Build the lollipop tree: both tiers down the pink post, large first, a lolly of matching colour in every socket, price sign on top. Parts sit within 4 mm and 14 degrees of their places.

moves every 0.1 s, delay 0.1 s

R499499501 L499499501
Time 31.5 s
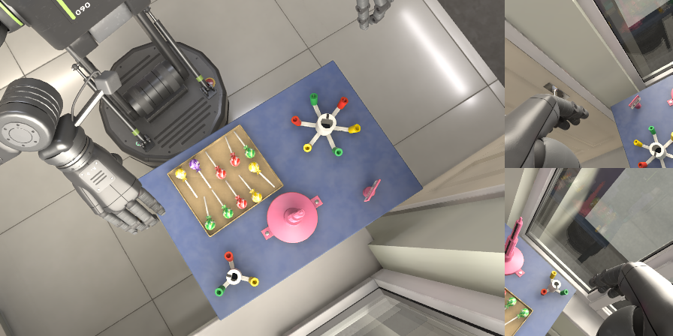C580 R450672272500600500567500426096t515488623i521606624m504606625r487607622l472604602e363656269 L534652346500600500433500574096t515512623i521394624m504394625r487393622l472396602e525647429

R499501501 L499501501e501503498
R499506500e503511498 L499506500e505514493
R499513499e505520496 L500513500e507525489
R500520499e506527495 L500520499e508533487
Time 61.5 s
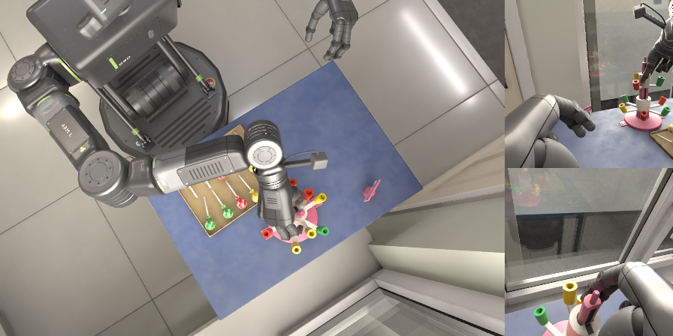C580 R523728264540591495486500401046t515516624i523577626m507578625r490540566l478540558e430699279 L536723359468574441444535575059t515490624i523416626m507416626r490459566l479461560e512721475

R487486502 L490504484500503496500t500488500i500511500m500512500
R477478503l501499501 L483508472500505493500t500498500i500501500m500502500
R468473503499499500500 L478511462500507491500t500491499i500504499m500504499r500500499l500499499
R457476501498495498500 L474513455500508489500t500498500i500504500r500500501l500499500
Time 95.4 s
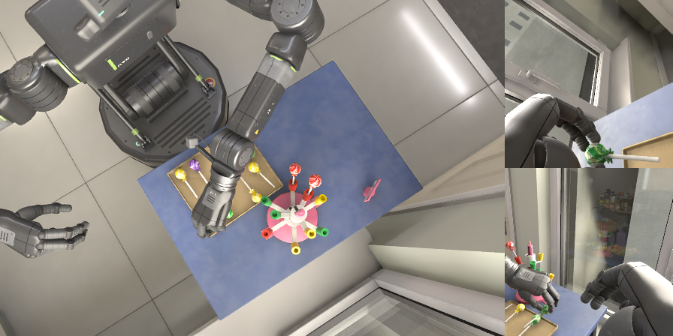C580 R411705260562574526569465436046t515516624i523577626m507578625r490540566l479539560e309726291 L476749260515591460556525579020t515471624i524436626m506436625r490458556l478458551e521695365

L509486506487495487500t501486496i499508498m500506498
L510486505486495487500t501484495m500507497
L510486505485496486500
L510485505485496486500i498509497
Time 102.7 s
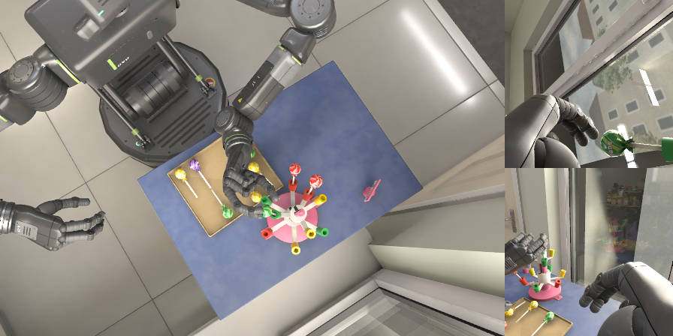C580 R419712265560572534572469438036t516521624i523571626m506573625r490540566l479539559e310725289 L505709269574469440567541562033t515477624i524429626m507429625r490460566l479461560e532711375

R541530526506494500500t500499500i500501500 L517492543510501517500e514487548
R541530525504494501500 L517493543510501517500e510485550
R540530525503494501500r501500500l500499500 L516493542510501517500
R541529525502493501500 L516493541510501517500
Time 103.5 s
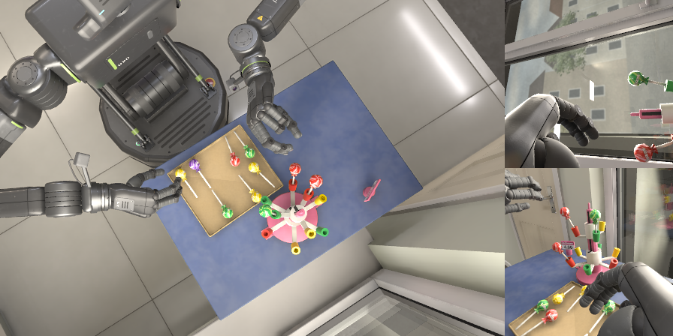C580 R452737285549569553584480449033t515522624i523571625m506571625r490540566l479539560e330722269 L518706302574522437547549573033t515477624i524429626m507429625r490460566l479461560e538701416

R543528521503491501500e551504475 L511494539508499518500
R543527520503491501500e553507479 L510494538508499518500
R542527519504491500500e553512484 L511494538508499519500
R538524517504492500500 L512495539509499519500
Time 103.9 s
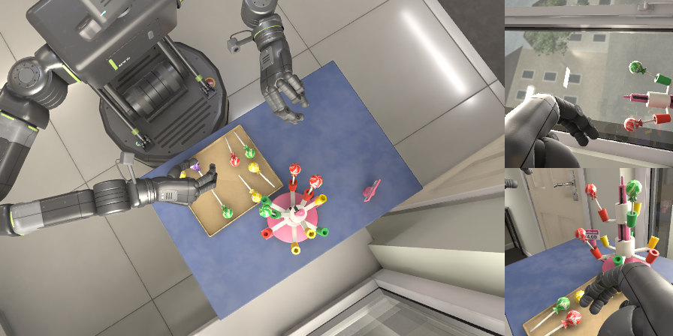C580 R472751295540566564591483461033t515522624i523571625m506571625r490540566l479539560e357725257 L523705319564550442533551580033t515477624i524429626m507429625r490460566l479461560e533701440

R529518513502494500500 L513496541509499519500e490520535
R518511508501496500500 L514498543508500518500
R509505504 L515499545508501519500
L517499546508501518500
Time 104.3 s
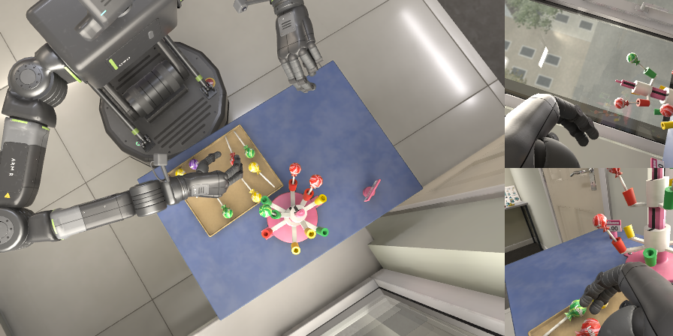C580 R483758300534564569594485468033t515522624i523571625m506571625r490540566l479539560e368730255 L529704337549571449519548586033t515477624i524429626m506429625r490460566l479461560e528710454

R499499501500500500500 L517500545508501518500
R498499500 L515501541507501516500
L511500531505501512500
L507500521504500508500
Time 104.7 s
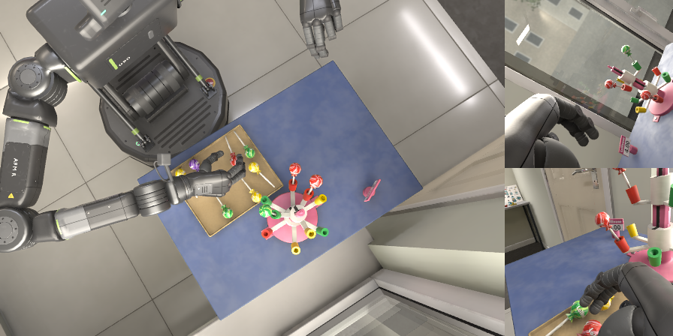C580 R483758300534564569594485468033t515522624i523571625m506571625r490540566l479539560e368730255 L535705355529585456510543590033t515477624i524429626m506429625r490460566l479461560e524718462

L503499510
L500499503
hold
hold
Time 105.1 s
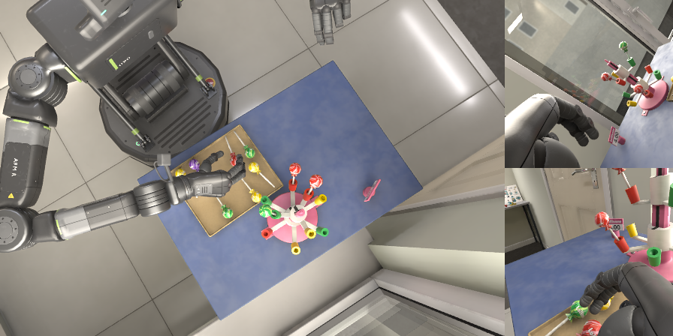C580 R483758300534564569594485468033t515522624i523571625m506571625r490540566l479539560e368730255 L537706359525587458507541591033t515477624i524429626m506429625r490460566l479461560e524719462

hold
L498499500
R498499499 L497499499
L497499499
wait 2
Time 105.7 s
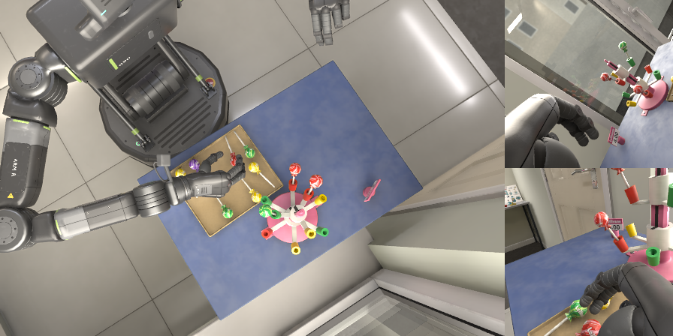C580 R483758300534564569594485468033t515522624i523571625m506571625r490540566l479539560e368730255 L536706358525587458507541591033t515477624i524429626m506429625r490460566l479461560e524719462

R502502499
R504507498500501499500
R505511497
R504513498
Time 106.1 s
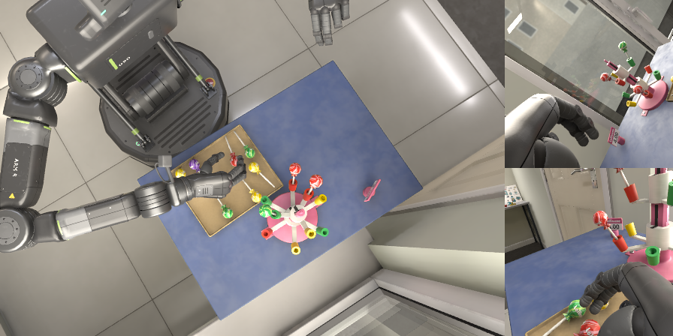C580 R484760299535564569593484468033t515522624i523571625m506571625r490540566l479539560e369731255 L536706358525587458507541591033t515477624i524429626m506429625r490460566l479461560e524719462

R502513499
R500511500
R499506500
hold
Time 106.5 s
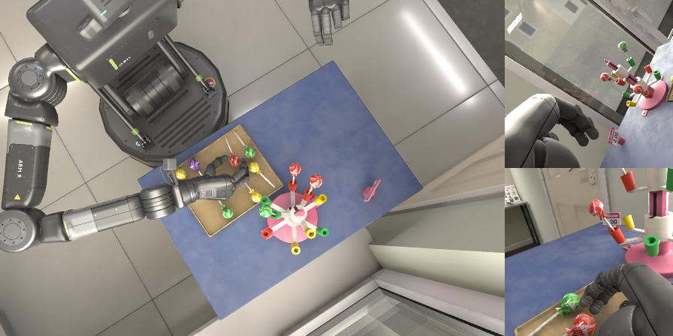C580 R485765299535564569593484467033t515522624i523571625m506571625r490540566l479539560e370734255 L536706358525587458507541591033t515477624i524429626m506429625r490460566l479461560e524719462

hold
Rt500503500i500499500m500497500
Rt500505500i500496500m500495500
Rm500495500
Rt500504500i500496500m500495500
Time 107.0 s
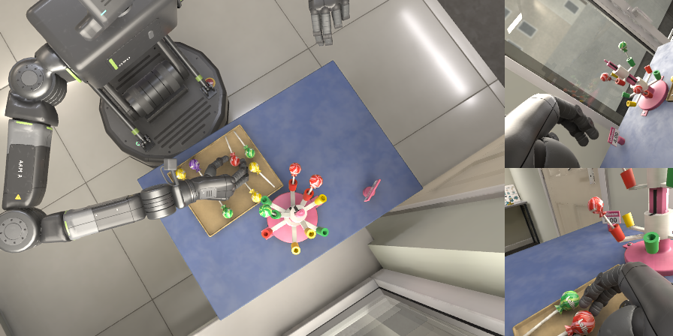C580 R486765299535564569593484467026t515526624i523568625m506567625r490540566l479539560e370734255 L536706358525587458507541591033t515477624i524429626m506429625r490460566l479461560e524719462

Rt500504500i500496500m501500500
Rt500499500m500501500
Rt500501499i500501500m500498499
Rt500508498i500498499m499494498r500500499l500501499
Rt501514497i499495499m500493498r500500497l501500497
